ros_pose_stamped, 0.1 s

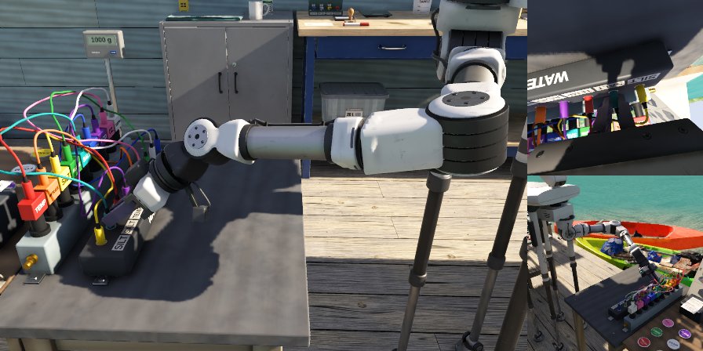R 915 -1 65, 74 -26 -62, 33 94 0, 13. Base. Camera 862 699 479, -26 -85 -46, -95 30 -1
pose: {position: {x: 0.9153, y: -0.0005, z: 0.0649}, orientation: {x: 0.152, y: 0.886, z: -0.074, w: 0.431}}
gripper: {position: 0.0126}
base: {forward: 0.0000, left: 0.0000, turn_left: 0.000}

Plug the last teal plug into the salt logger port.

pose: {position: {x: 0.9165, y: 0.0000, z: 0.0658}, orientation: {x: 0.150, y: 0.886, z: -0.072, w: 0.432}}
gripper: {position: 0.0276}
base: {forward: 0.0001, left: 0.0000, turn_left: 0.000}
